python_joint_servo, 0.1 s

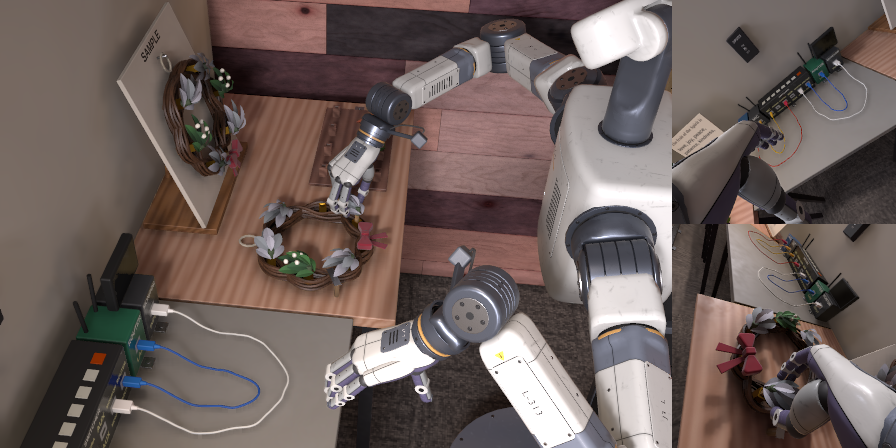R joints 56 69 -68 118 78 -48 -6, 477 -224 66, 3 1 -100, 62 78 2, 36, tips 11 21 124, 23 72 124, 6 73 124, -10 43 56, -22 42 51. L joints -14 76 52 131 83 -96 30, 380 402 284, 0 0 -100, -100 0 0, 96, tips 15 12 123, 21 -106 124, 4 -106 125, -13 -107 122, -28 -104 102. Torso joints 661. Base. Camera 371 1054 1141, 8 -75 -66, -99 -12 1
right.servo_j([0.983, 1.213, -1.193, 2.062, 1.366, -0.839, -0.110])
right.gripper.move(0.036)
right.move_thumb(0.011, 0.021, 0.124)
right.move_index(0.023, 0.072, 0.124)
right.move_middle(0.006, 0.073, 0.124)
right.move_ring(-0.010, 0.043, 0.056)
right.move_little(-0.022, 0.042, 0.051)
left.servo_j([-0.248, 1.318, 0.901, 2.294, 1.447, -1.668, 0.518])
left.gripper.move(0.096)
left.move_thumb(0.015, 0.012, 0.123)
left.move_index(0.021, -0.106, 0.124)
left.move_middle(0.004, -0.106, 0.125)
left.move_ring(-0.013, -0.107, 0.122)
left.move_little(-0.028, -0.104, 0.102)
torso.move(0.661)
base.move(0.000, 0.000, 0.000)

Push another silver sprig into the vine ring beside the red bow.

right.servo_j([0.956, 1.209, -1.210, 2.062, 1.335, -0.816, -0.090])
right.gripper.move(0.022)
right.move_thumb(0.019, 0.058, 0.110)
right.move_index(0.022, 0.053, 0.119)
right.move_middle(0.005, 0.054, 0.118)
right.move_little(-0.022, 0.041, 0.051)
left.servo_j([-0.248, 1.324, 0.899, 2.290, 1.449, -1.666, 0.520])
